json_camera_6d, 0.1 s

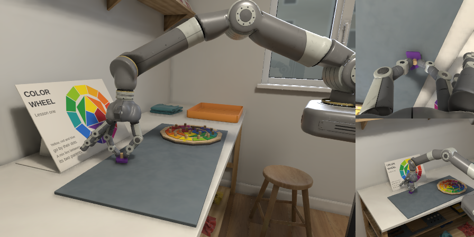R -190 110 784, -8 99 14, -100 -9 3, 9, tips 0 -16 176, 30 119 162, 0 16 178, -30 119 162. Camera 341, 4 -97 -23
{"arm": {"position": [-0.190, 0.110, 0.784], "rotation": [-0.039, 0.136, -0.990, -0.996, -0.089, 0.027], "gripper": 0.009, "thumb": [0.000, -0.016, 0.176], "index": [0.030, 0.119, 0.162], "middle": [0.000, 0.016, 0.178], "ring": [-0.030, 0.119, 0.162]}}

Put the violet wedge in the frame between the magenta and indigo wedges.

{"arm": {"position": [-0.186, 0.087, 0.784], "rotation": [-0.030, 0.137, -0.990, -0.996, -0.087, 0.019], "gripper": 0.000, "thumb": [0.000, -0.011, 0.174], "index": [0.030, 0.111, 0.168], "middle": [0.000, 0.009, 0.176], "ring": [-0.030, 0.113, 0.166]}}
